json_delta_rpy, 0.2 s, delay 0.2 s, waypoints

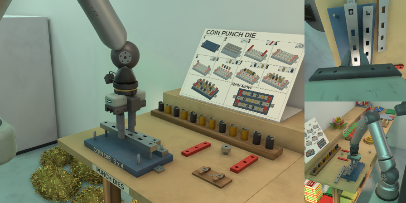R 384 -241 66, 0 0 -100, 100 -1 0, 26. Base. Camera -116 -861 405, 67 69 -29, 72 -69 1

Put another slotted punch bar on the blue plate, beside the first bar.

{"arm": {"position": {"x": 0.0, "y": 0.0, "z": -4.0}, "rotation": {"roll": 0.0, "pitch": 0.0, "yaw": -0.2}, "grip": 0.00}, "base": {"forward": 0.0, "left": 0.4, "turn_left": 0.0}}
